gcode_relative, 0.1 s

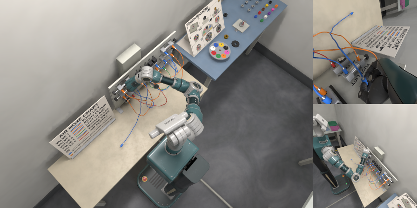R 546 -204 285, 57 -27 -77, -1 94 -34, 2, tips 19 34 106, 19 57 108, 7 45 63, -10 43 56, -22 42 51. Base. Camera -30 269 1702, 23 -31 -92, -73 -68 4

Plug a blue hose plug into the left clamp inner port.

G91 G1 X1.6 Y0.5 Z-0.6 A0.0 B0.0 C0.0 S0.0
